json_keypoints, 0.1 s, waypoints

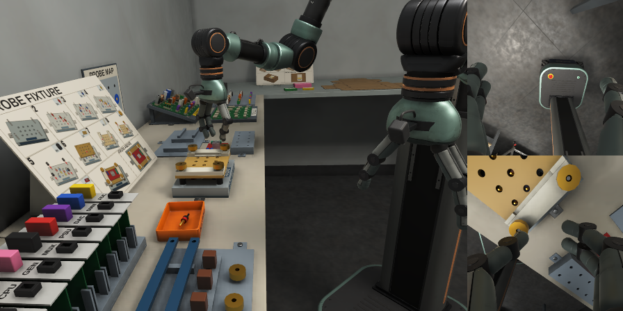R 471 -341 103, 0 0 -100, 8 -100 0, 38, tips 0 -28 145, 12 27 147, -12 27 147. L 484 182 114, 0 0 -100, 0 -100 0, 126, tips 0 75 145, 12 -74 147, -12 -74 147. Base. Camera 941 364 348, -56 -75 -35, -79 61 -5
{"right": {"points": [470.7, -341.4, 223.0, 468.5, -312.4, 103.0, 473.1, -370.4, 103.0], "thumb": [0.0, -28.2, 145.3], "index": [11.5, 27.1, 146.8], "middle": [-11.5, 27.2, 146.8]}, "left": {"points": [484.1, 182.4, 233.9, 483.8, 109.3, 113.9, 483.9, 255.4, 113.9], "thumb": [0.0, 75.1, 145.4], "index": [11.5, -74.1, 146.5], "middle": [-11.5, -74.1, 146.5]}, "base": [0.0, 0.0, 0.000]}

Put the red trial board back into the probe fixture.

{"right": {"points": [413.7, -429.0, 211.5, 399.2, -403.7, 91.5, 428.2, -454.3, 91.5], "thumb": [0.0, -28.0, 145.2], "index": [11.5, 26.9, 146.8], "middle": [-11.5, 27.3, 146.7]}, "left": {"points": [484.7, 182.4, 233.8, 484.6, 109.3, 113.8, 484.6, 255.4, 113.7]}, "base": [0.0, 0.1, 0.000]}
